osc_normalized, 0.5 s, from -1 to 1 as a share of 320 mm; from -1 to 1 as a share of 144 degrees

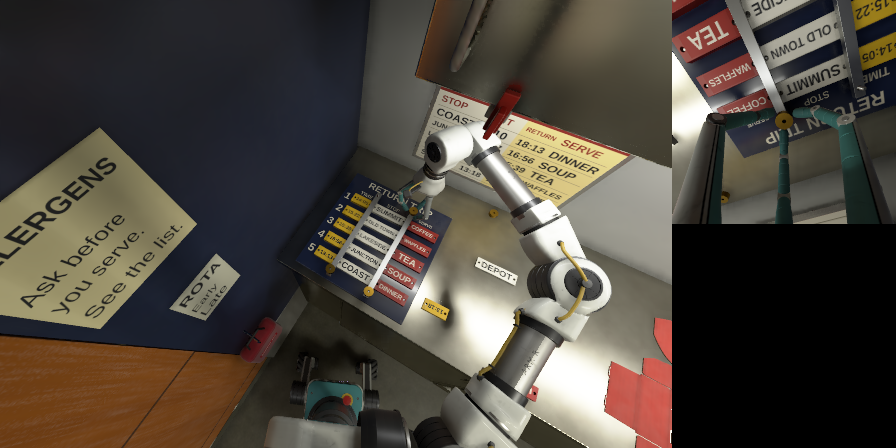R 676 -199 50, 0 1 -100, 98 21 0, 32, tips 0 -23 200, 19 11 200, -19 11 199. Base. Camera 220 0 816, 45 5 -89, 10 -99 0

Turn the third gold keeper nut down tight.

[0.000, 0.000, 0.000, 0.000, 0.000, 0.000, 0.89, 0.000, 0.016, 0.000, -0.016, -0.009, 0.000, 0.016, -0.011, 0.000, 0.000, 0.000, 0.000]
